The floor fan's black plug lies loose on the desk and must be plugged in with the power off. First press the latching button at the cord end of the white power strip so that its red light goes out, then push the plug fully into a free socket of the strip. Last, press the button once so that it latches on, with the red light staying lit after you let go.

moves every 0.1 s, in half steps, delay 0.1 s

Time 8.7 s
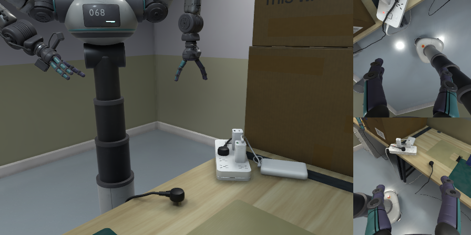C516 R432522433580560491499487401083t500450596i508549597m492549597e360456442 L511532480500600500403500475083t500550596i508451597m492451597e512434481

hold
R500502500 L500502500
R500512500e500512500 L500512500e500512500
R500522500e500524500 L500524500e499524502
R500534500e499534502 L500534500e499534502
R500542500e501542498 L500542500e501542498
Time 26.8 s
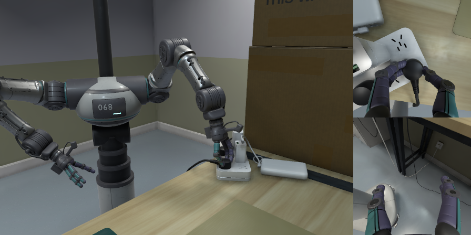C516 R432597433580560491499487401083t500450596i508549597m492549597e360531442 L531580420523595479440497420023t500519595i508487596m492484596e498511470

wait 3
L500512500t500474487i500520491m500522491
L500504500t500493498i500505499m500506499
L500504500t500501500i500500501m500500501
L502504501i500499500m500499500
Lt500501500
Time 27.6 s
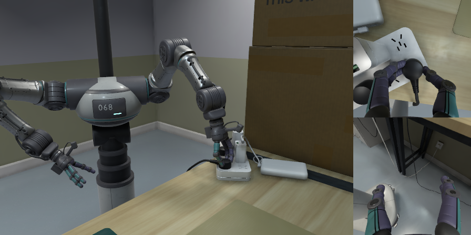C516 R432597433580560491499487401083t500450596i508549597m492549597e360531442 L531580420523595480440497420027t500521595i508485597m492482597e498511471

Li500499500
Lt500503500i500496500m500497500
L500502500t500508501i500489500m500491500
Lt500509501i500488500m500490500
Lt500506501i500492500m500494500
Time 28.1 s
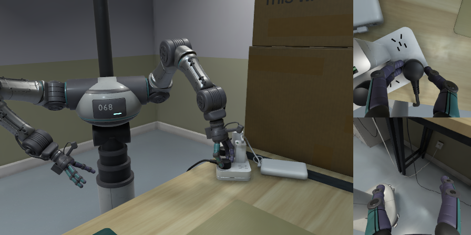C516 R432597432580560491499487401083t500450596i508549597m492549597e360531442 L532581420522595480440497420037t500526595i508479596m492477597e499511470

L498496503t500501500
L492484514502500497500t500498500
L487472529503502495500t500497500
L481468554504502493500
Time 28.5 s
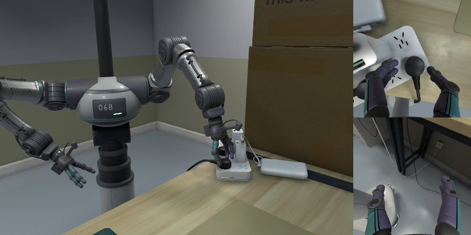C516 R432597432580560491499487401083t500450596i508549597m492549597e360531442 L530578422524595481440499420044t500529596i508474596m492473597e497510471

L479468576506500490500
L485474592507500488500
L497480599509502489500
L513486600508502491500e487466555
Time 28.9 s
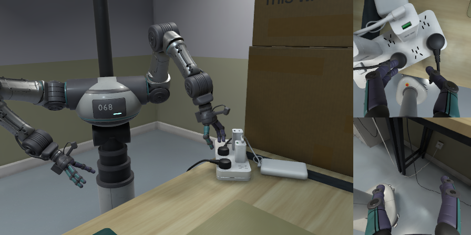C516 R432597433580560491499487401083t500450596i508549597m492549597e360531442 L527572438531594484439506421043t500527596i508474596m492473597e489500480

L527492597506502490500e497474550
L539498585506502490500e505482538
L546500573508502491500e513490525
L546504559507500493500e519496514
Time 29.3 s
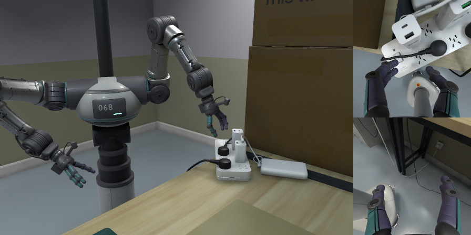C516 R432597433580560491499487401083t500450596i508549597m492549597e360531442 L534571458537592488439515422043t500527596i508474596m492473597e488494490

L543506545504500493500e521502508
L536510529504500493500e520506498
L526512519e516506493
L514508508
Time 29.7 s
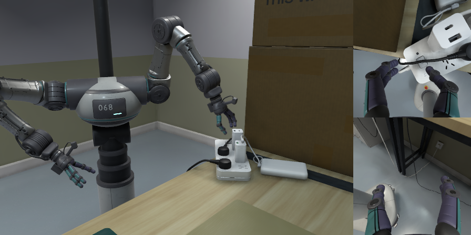C516 R432597433580560491499487401083t500450596i508549597m492549597e360531442 L542573467541591492440521423043t500527596i508474596m492473597e492494492

hold
hold
hold
L500510500
L499518502
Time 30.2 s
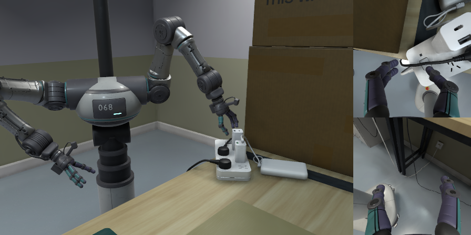C516 R432597433580560491499487401083t500450596i508549597m492549597e360531442 L543574467542591492440521423043t500527596i508474596m492473597e494494492

L501522503
L501522503503500499500
L500520500
L498516499
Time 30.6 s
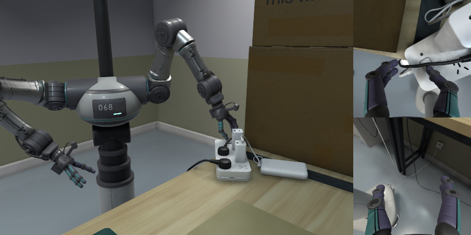C516 R432597433580560491499487401083t500450596i508549597m492549597e360531442 L543578468542591493440522423043t500527596i508474596m492473597e495496488

L500512500
L500512500
Lt500502501
hold
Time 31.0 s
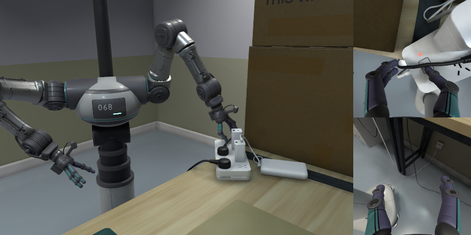C516 R432597433580560491499487401083t500450596i508549597m492549597e360531442 L543580467542591492440521423041t500525595i508474596m492473597e495497487

hold
Lt500504502
Lm500501500
L502492504t500508502i500497500m500497500
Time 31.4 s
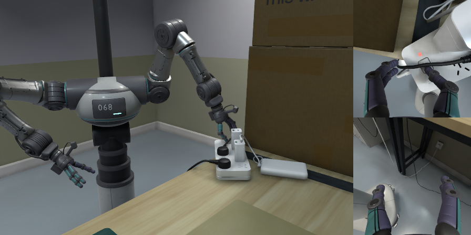C516 R432597433580560491499487401083t500450596i508549597m492549597e360531442 L543580467542591492439521423040t500525595i508474596m492473597e495497487

L499468506t500513501i500493500m500494500
L488444512t500517500i500490501m500490500
L473430521t500513499i500488500m500489500
L468434525t500506499m500491500e441474550
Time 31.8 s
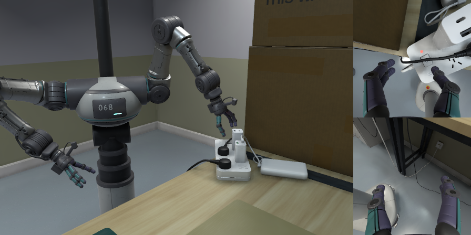C516 R432597433580560491499487401083t500450596i508549597m492549597e360531442 L541572469542591493440522423061t500539597i508466597m492467597e492494492

L467446527e421488517
L470460522t500499500e418502492
L476472516e433508487
L485484509e459508491
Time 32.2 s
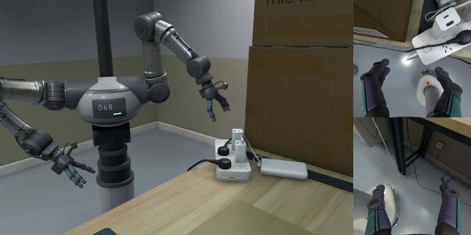C516 R432597432580560491499487401083t500450596i508549597m492549597e360531442 L534561474542590493440522423071t500542596i508460597m492460597e477491497

Le483504497
hold
hold
hold
hold
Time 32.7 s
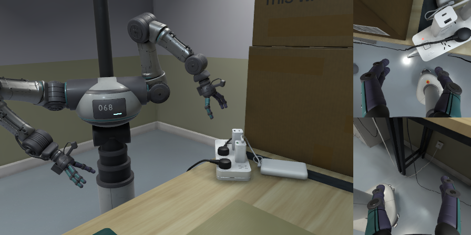C516 R432597433580560491499487401083t500450596i508549597m492549597e360531442 L533560475542591493440522423071t500542596i508460597m492460597e472492496

hold
hold
hold
hold
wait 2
